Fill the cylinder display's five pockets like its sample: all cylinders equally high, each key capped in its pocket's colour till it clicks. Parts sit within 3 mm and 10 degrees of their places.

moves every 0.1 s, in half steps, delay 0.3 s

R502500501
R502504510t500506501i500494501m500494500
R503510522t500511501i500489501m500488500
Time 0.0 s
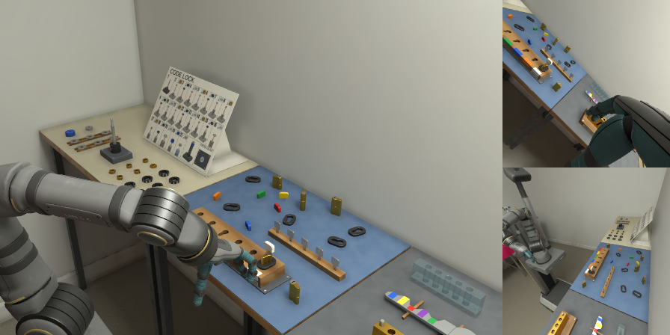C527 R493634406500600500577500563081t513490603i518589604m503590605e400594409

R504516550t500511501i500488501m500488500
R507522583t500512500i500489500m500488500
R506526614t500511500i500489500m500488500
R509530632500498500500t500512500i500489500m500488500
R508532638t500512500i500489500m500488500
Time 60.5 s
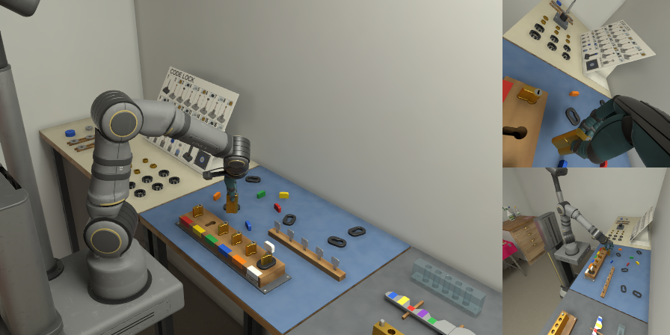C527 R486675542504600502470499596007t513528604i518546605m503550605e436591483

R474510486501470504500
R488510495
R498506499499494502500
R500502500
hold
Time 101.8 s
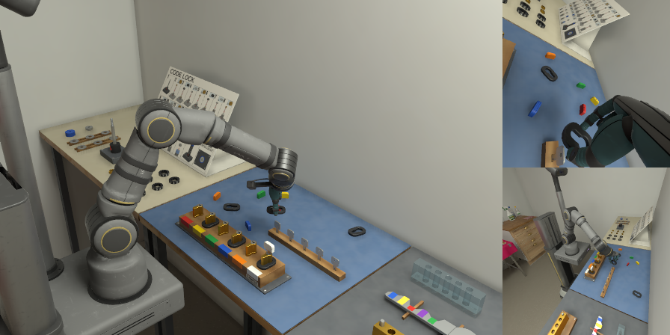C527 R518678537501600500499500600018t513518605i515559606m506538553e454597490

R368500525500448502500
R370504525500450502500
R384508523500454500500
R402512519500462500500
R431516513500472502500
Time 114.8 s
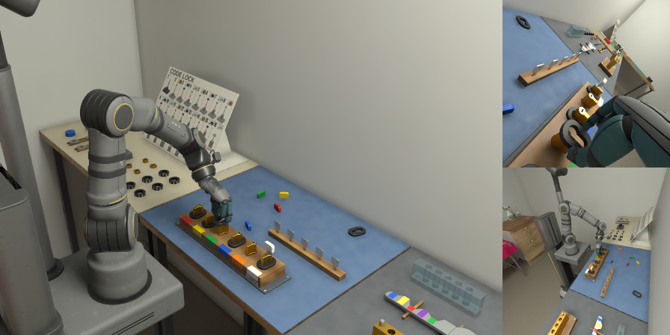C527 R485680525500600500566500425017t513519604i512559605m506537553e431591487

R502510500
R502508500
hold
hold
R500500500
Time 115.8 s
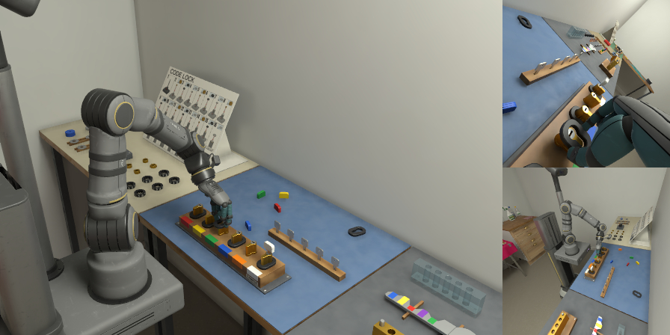C527 R485683525502600499567498425017t513519604i512559605m506537553e431591489

R500512500
R500514500
R502512500
R502512500
R502512500t500520494
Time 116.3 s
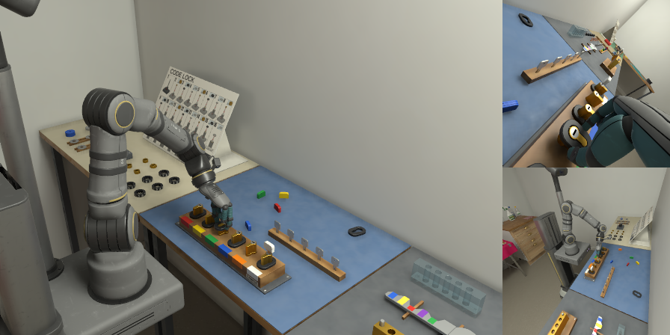C527 R485685526502600499567498425017t512519604i512559605m506537553e431592491

R500512500
R500512498
R501512498
R502512500
hold
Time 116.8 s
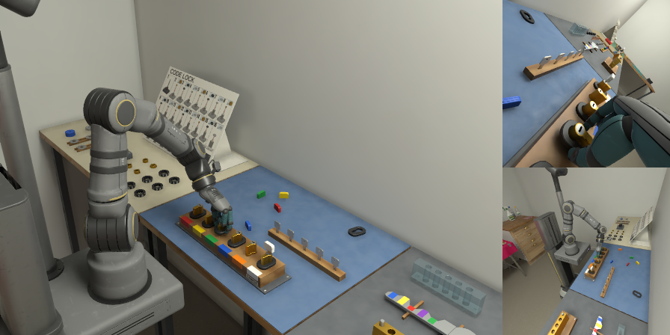C527 R485688525502600499567498425017t511519604i512559605m506537553e430592494

hold
R502500500
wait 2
Rt501511498i502488497
Rt500501500i500499500
Rt500499500i500501500
Rt500499500i500501500
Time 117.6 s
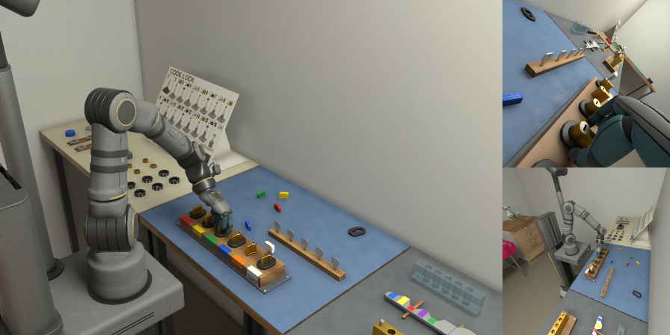C527 R485690525502600499567498425017t511518604i512559605m506537553e430593495

Rt500498500i500501500
Rt500497500i500502500
Rt500496500i500503500
hold
Ri500501500
hold
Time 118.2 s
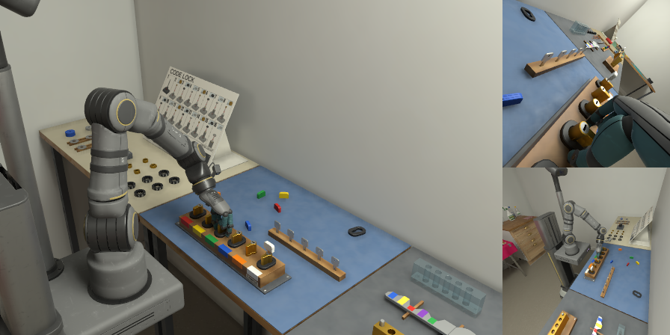C527 R485690525502600499567498425021t510516604i512562606m506537553e430592495

R502492500
R502476500t501498500
R502458500t501500500m500499503
R500450500t502501500i501500500m500500505
R506452500500496500500m500500505
R521462503500492500500t501502500m500500505
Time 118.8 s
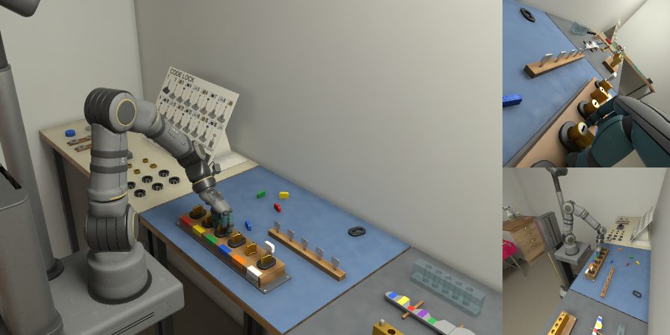C527 R485688525502600499567498425025t510513604i512564606m506537553e430592494

R547474507500482500500m499500505
R582484512500470500500
R612494517500456500500
R635500520500448500500m500500501
R644506521500444500500e522518569
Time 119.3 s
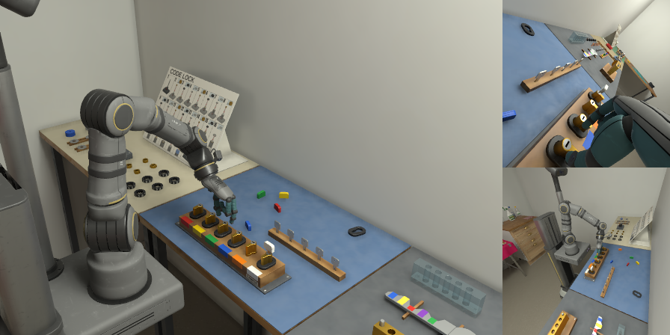C527 R488679526502600499570498429024t512514604i513564606m506537560e431591487

R648512522500442500500
R650516524502442500500
R652520521502442500500
R652524521502442500500
R650528522501442498500
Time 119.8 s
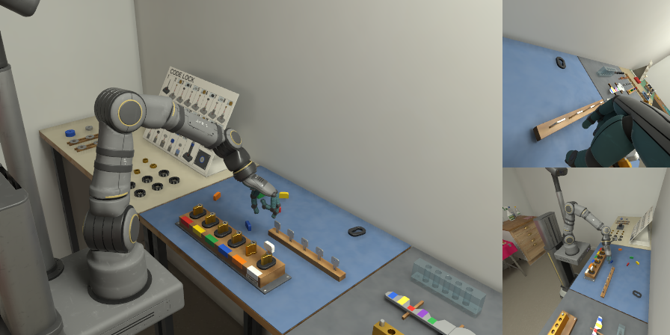C527 R517679531501600499592499461023t512515604i513564606m505537562e435594499

R650532524502442500500
R650534524502442500500
R644532521502444500500
R626530518504452499500
R600526512504462499500
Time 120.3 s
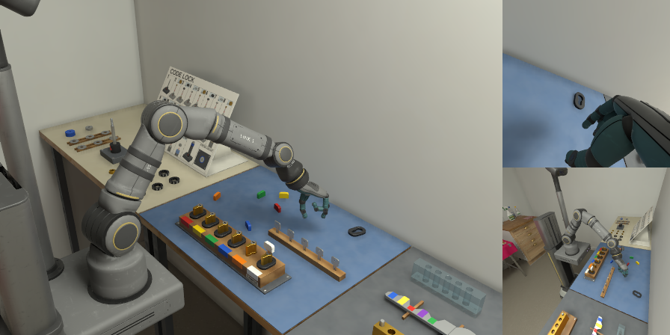C527 R551685536500600499600500506023t512515604i513565606m505537562e459605505

R570524507504474499500
R542518504502484500500
R519510503502492500500
hold
hold
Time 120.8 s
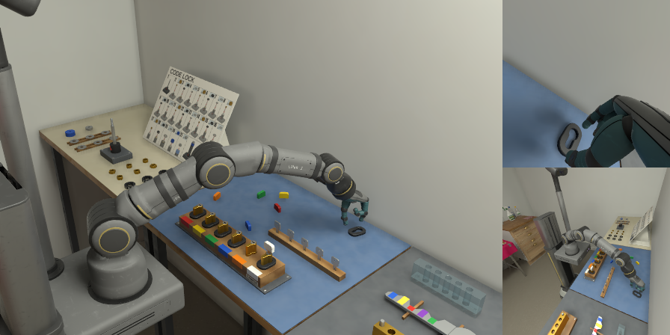C527 R577691540499600499592501540023t512515604i513565606m505537562e483629498

hold
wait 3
R498500500
hold
hold
hold
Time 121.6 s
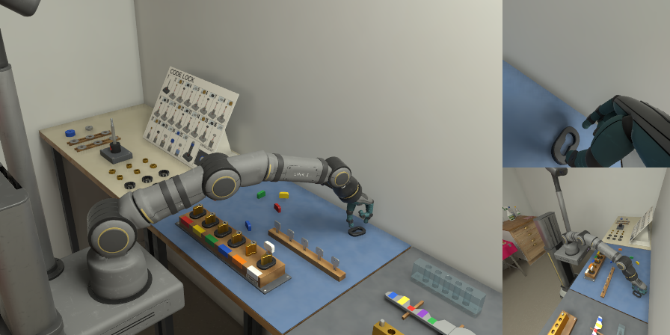C527 R580693540500600500590500543023t512515604i513565606m505537562e485634498

R500508500500498500500t501495500i500505500
R498518499t501489500i500510500
R498526499500498500500t500488500i500511500
R500528500t500492500
R500524500
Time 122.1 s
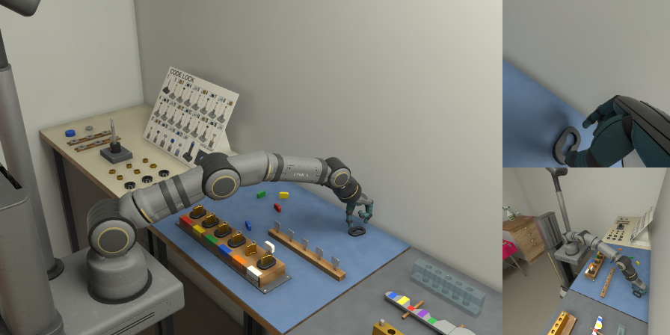C527 R579694540500600500590500544030t513511604i513569606m505537562e485634498

R500518500
hold
hold
hold
R500502500
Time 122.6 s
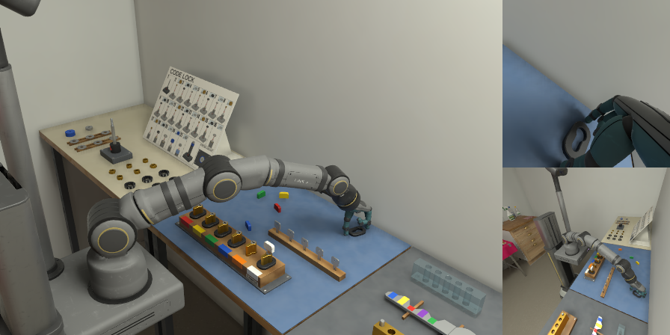C527 R579699540500600500590500544041t513503604i513576606m505537562e486635498

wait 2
Rt500506500i500496500
hold
Rt500506500
Rt500504500i500496500
Rt500504500i500496500
Rt500504500i500496500
Rt500504500i500495500
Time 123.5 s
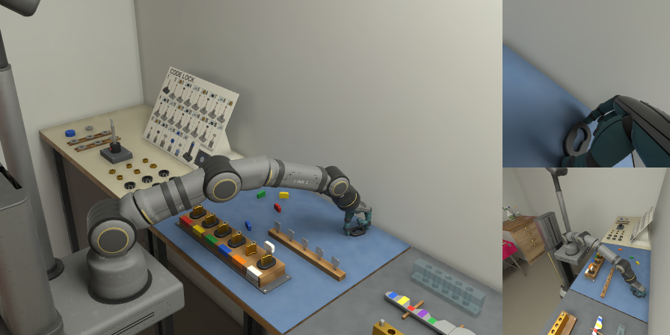C527 R579699540500600500590500544035t513508604i513574605m505537562e486635498

Rt500500501
Rt500503500i500496500
Rt501509500i501492500m500500498
Rt501514498i501487499m500500497
Rt501514498
R502496500t501515498i501486499m500500497
R502482500
R495468497500498500500i501485499m500500497
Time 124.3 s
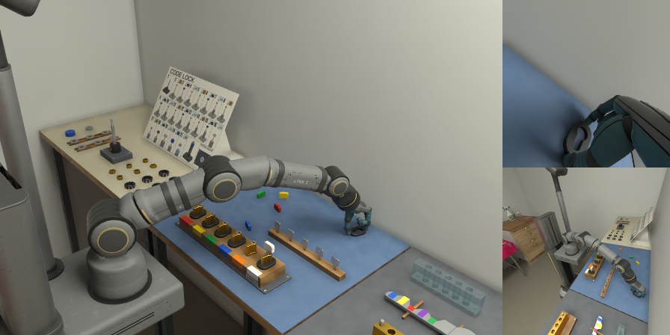C527 R579699540500600500590500544030t513511605i512571605m505537560e486635498

R482456494
R459456486500494500500
R432454476500490500500m500500498
R407456468500488500500
R392456463500486500500
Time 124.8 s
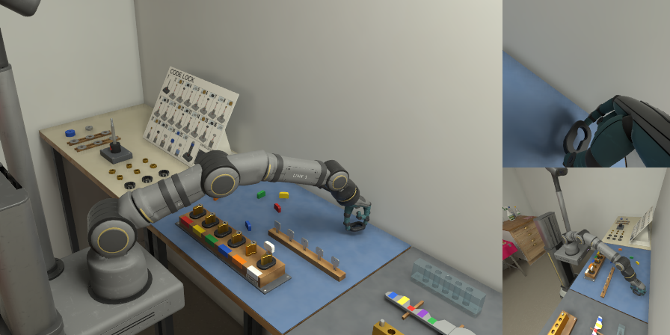C527 R577694540500600500589500545030t513511604i512570605m505537556e485632497

R385456461500484500500m500500498
R383456460500484502500
R383458460499484502500
R381460460499484502500
R389462462499484502500
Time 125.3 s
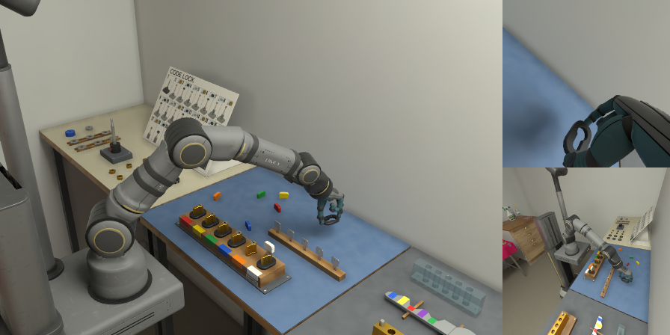C527 R555684532501600500584499554030t513511604i512570605m505537554e471608487

R402464465500486502500
R425470474500488502500
R448476482500492502500
R471482491
hold
